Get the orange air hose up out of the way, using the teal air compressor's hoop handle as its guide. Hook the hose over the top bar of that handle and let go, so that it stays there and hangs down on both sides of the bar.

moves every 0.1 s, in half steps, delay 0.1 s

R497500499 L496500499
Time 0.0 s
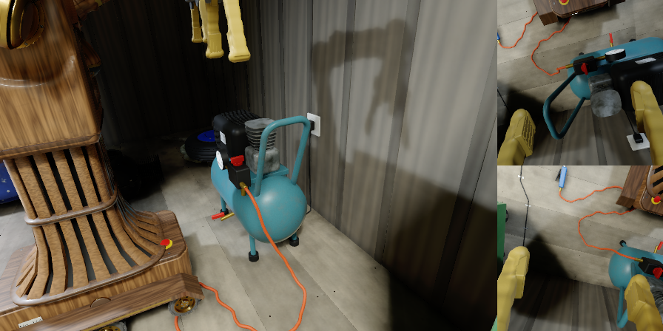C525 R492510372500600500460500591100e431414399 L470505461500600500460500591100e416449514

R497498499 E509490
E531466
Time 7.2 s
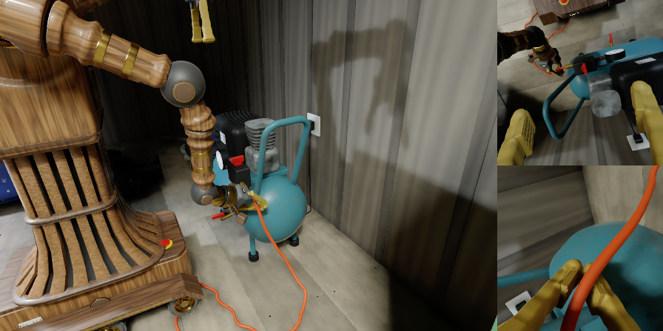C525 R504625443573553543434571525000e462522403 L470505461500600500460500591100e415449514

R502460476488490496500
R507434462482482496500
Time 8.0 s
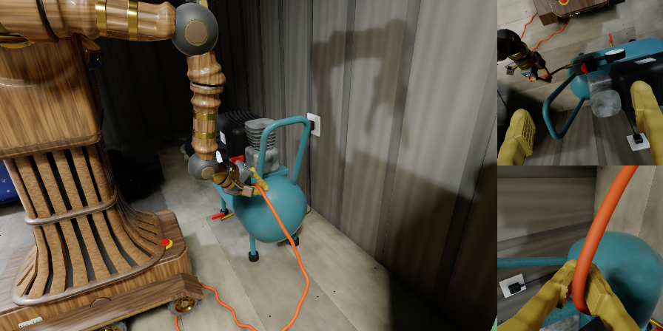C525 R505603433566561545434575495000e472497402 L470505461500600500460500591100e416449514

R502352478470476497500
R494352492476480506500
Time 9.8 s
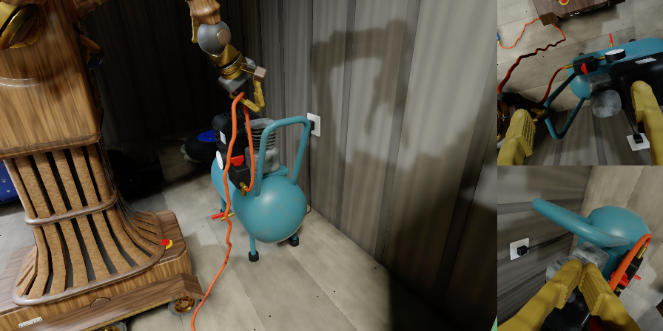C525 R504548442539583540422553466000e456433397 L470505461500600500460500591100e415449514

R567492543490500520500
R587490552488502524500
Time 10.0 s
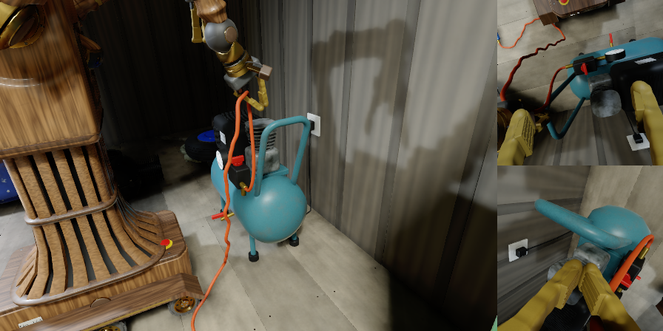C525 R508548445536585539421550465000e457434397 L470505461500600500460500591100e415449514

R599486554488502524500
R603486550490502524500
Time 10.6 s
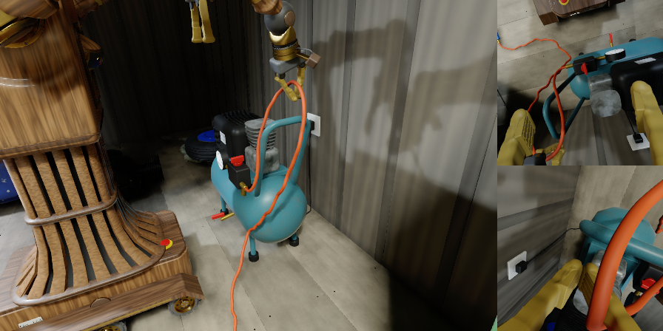C525 R533547456519593530413530461000e468453397 L470505461500600500460500591100e415449514

R559536447494502510500
R543548429496502508500
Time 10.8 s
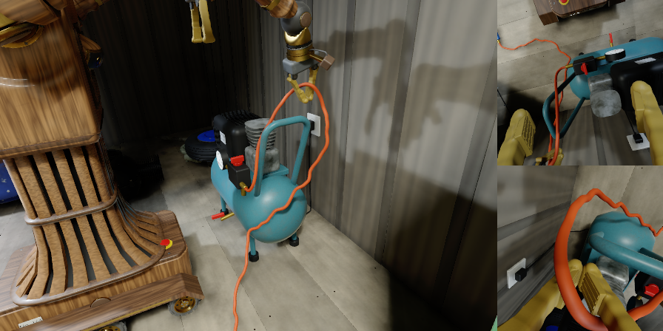C525 R540549455515595528412526461000e471462399 L470505461500600500460500591100e415449514

R525560430
R511572438498500504500
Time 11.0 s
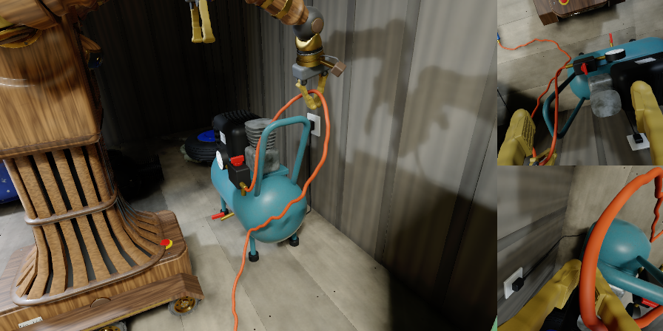C525 R544553449513595527411523461000e472469398 L470505461500600500460500591100e415449514

R497580454
R485584470
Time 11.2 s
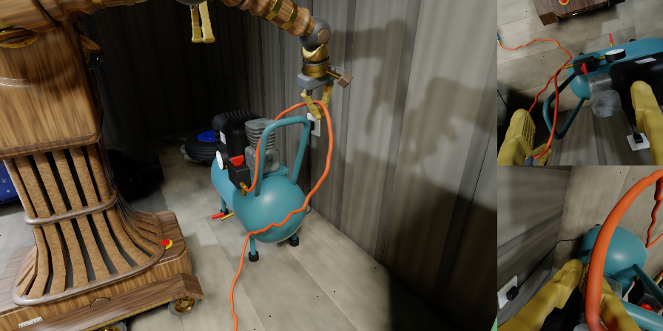C525 R545560445512596526411522461000e474475397 L470505461500600500460500591100e415449514

R478576482
R478566488
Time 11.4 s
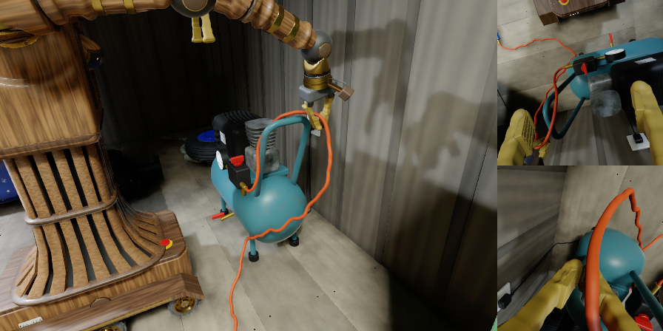C525 R545567443512596526411522461000e474480396 L470505461500600500460500591100e415449514

R482542492
hold
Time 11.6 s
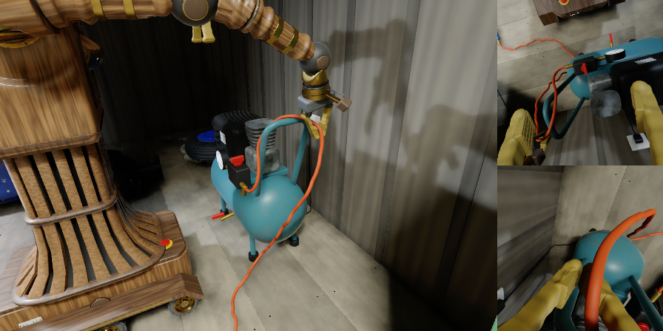C525 R544572442511596526411521461000e474483396 L470505461500600500460500591100e415449514

hold
hold
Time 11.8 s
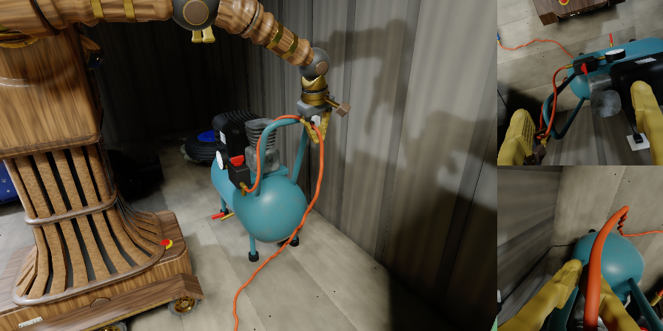C525 R544574442512596526411522461000e474485396 L470505461500600500460500591100e415449514

hold
hold
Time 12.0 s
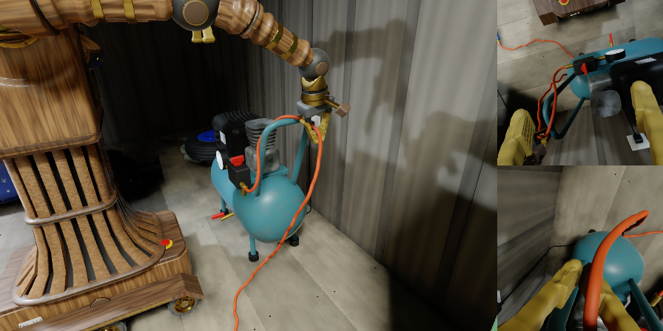C525 R544574442512596526411522461000e474485396 L470505461500600500460500591100e415449514

hold
R488494496
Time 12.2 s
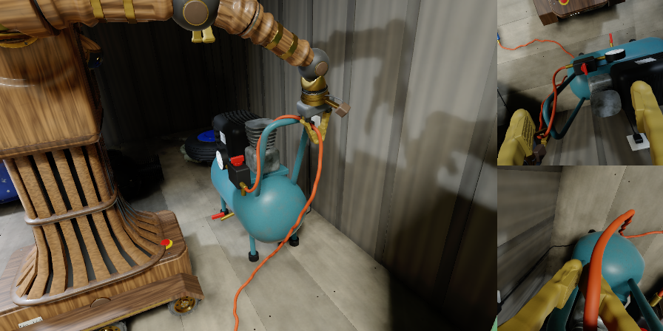C525 R544574442512596526411522461000e474485396 L470505461500600500460500591100e415449514

hold
hold
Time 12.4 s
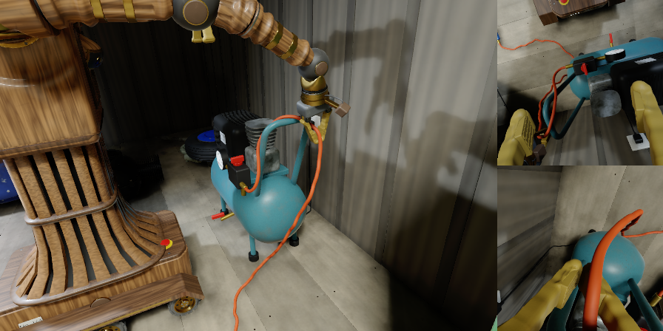C525 R543574442512596526411522461000e474485396 L470505461500600500460500591100e415449514

hold
hold
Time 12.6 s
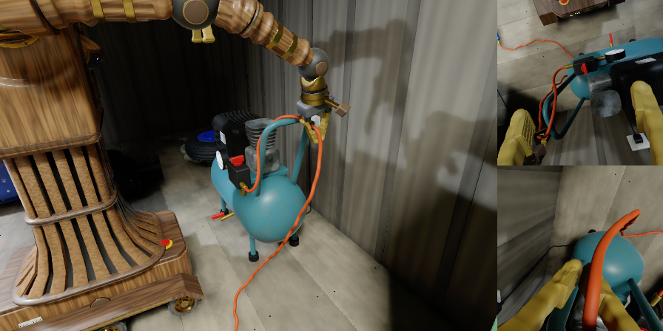C525 R543574442512596526411522461000e474485396 L470505461500600500460500591100e415449514

hold
R488496496500500498540
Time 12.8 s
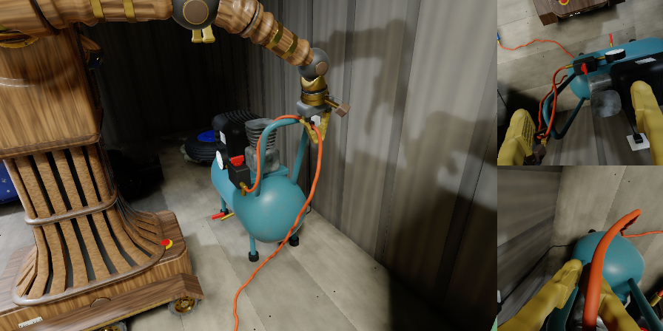C525 R543574442512596526411522461000e474485396 L470505461500600500460500591100e415449514

R488496496500500498540
R488496496500500500540
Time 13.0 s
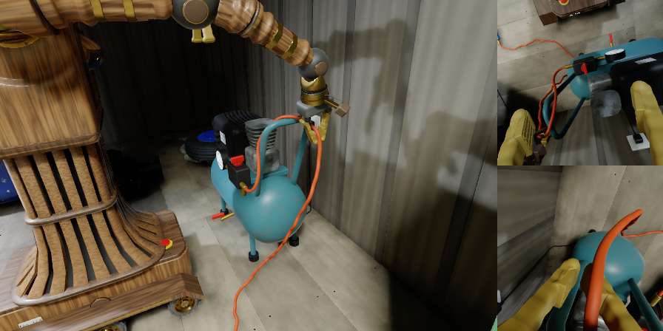C525 R543574442512596526411522461011e474485396 L470505461500600500460500591100e415449514

R490496496500500500540
R490496496500500500540
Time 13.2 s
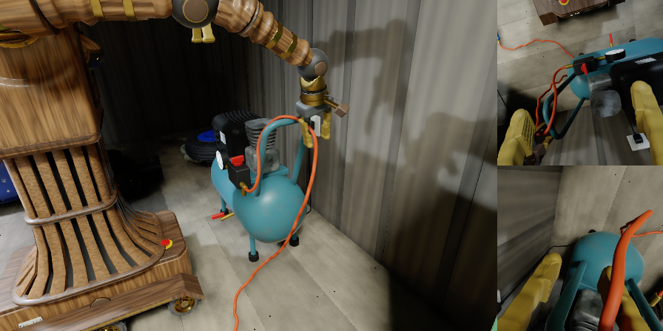C525 R543574442512596526411522461051e474484396 L470505461500600500460500591100e415449514

R490494496500500500540
hold
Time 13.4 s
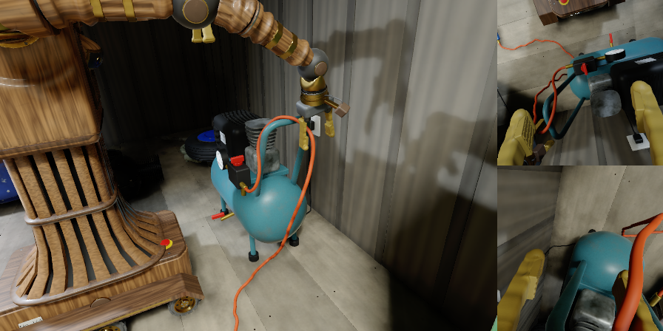C525 R543574442512596526411522461083e474485396 L470505461500600500460500591100e415449514

hold
R488492496
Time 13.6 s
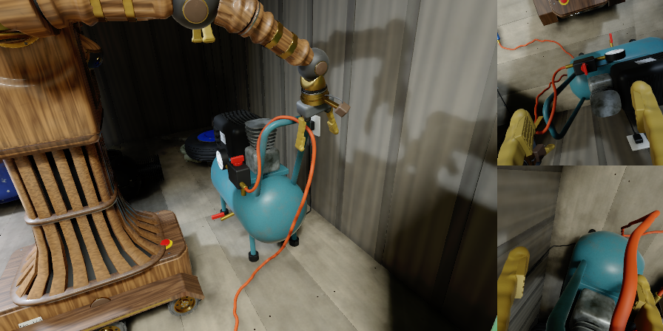C525 R543574442512596526411522461100e474485396 L470505461500600500460500591100e415449514

R486476494
R482454490
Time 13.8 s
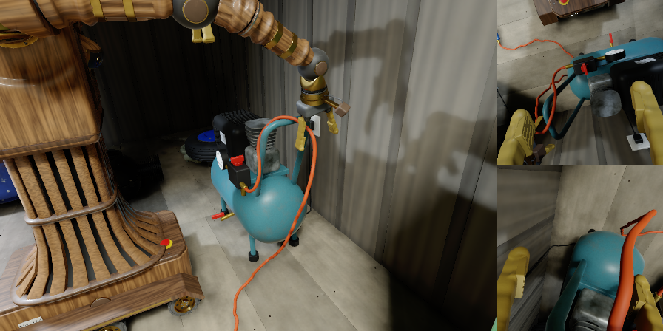C525 R543574442512596526411522461100e474485396 L470505461500600500460500591100e415449514

R476424484500500498500
R470402477
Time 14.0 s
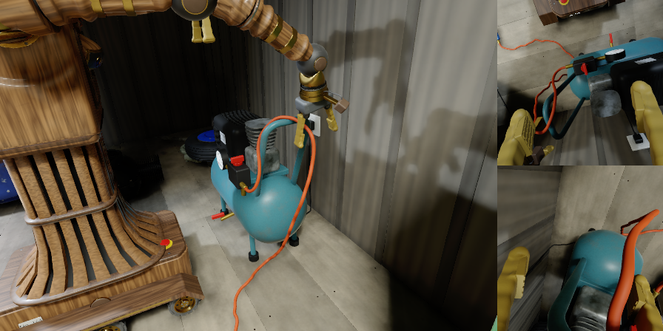C525 R542570441512596526411522461100e475481395 L470505461500600500460500591100e415449514

R469384471
R471374467
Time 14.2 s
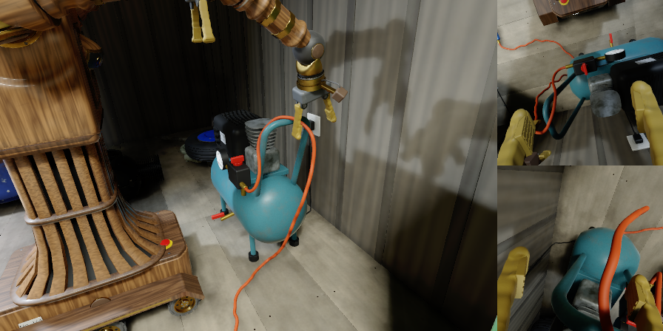C525 R540562439513596527411523461100e474472392 L470505461500600500460500591100e416449514

R477370458
R481374450
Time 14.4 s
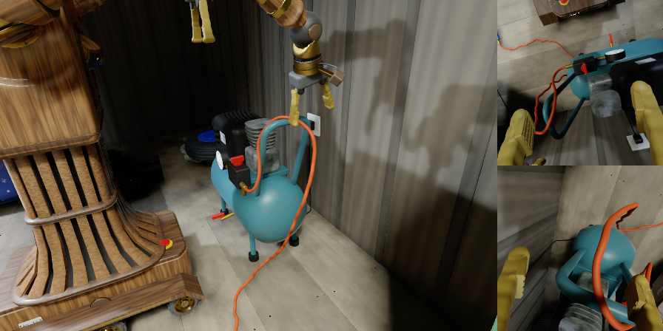C525 R538553437513595527411523461100e473463388 L470505461500600500460500591100e416449514

R485390446
R487410450
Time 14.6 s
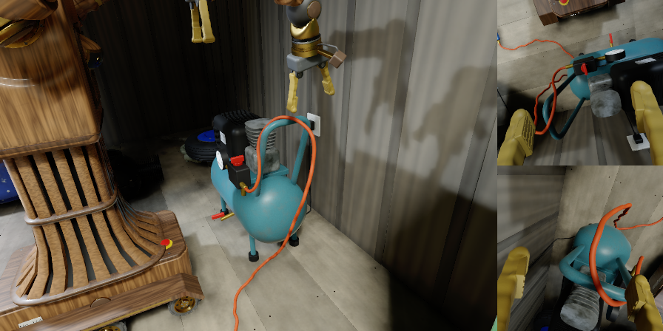C525 R537543433513595527411523461100e471454384 L470505461500600500460500591100e416449514

R491440464
hold
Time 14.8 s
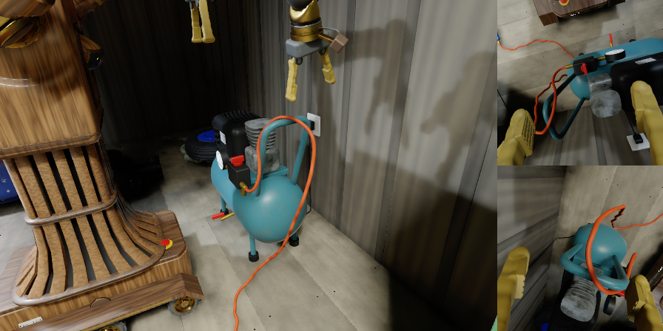C525 R536536429513596527411523461100e469449379 L470505461500600500460500591100e416449514

hold
hold
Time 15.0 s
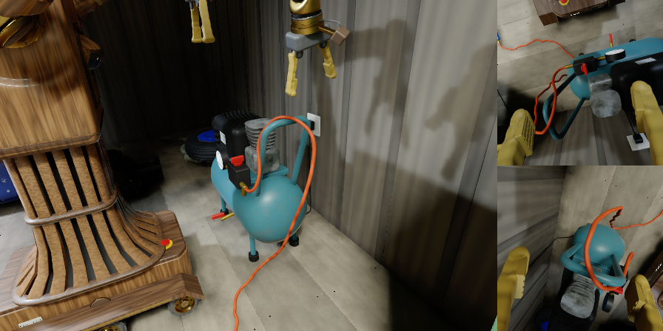C525 R536533428512596527411522461100e467447377 L470505461500600500460500591100e416449514

hold
hold
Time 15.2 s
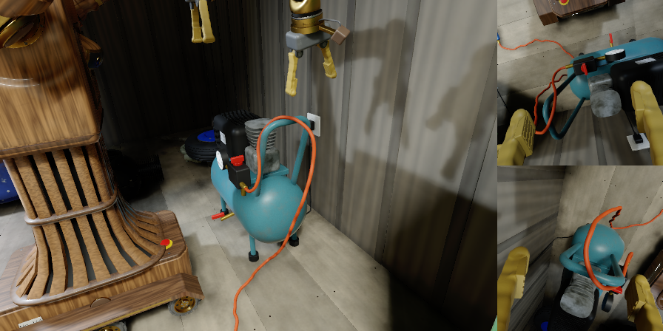C525 R536533428512596526411522461100e467446377 L470505461500600500460500591100e416449514

hold
hold
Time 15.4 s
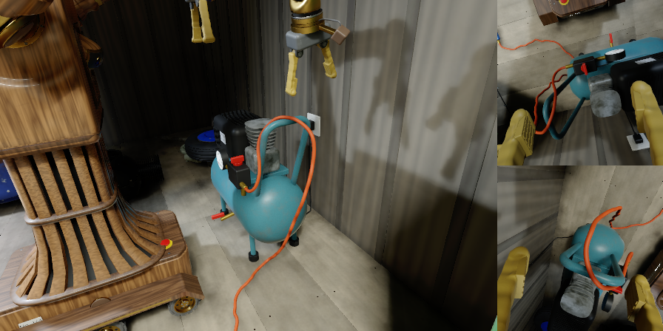C525 R536533428512596526411522461100e467446377 L470505461500600500460500591100e415449514

hold
hold
